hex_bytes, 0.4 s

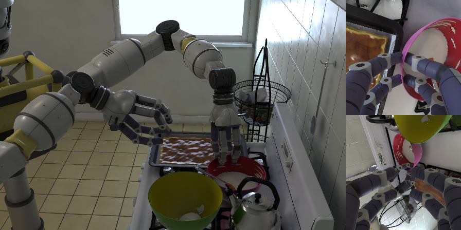R -46 734 1223, 84 54 5, -54 81 21, 33, tips 30 -29 235, 29 30 234, -29 29 235, -29 -29 234. L 214 933 1309, 6 94 -33, 19 -34 -92, 0, tips 29 11 234, 29 -11 234, -29 -11 234, -29 12 234. Camera 1038, 0 48 88, 100 1 0

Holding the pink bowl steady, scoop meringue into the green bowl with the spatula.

7FC7F57F8800800800D538008008008008008008008008008008008008037FD808800800800F237F799B8858065F28E280661B8B68069E28B0
